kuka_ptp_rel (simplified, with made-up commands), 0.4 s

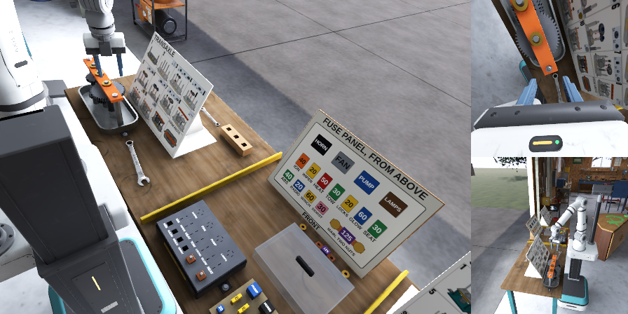R joints 46 2 130 0 49 150, 306 -251 245, -1 0 -100, -27 -96 0, 50. Torso joints 578. Base. Camera -583 -52 774, 52 -47 -71, -56 -82 13

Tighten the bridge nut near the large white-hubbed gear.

END
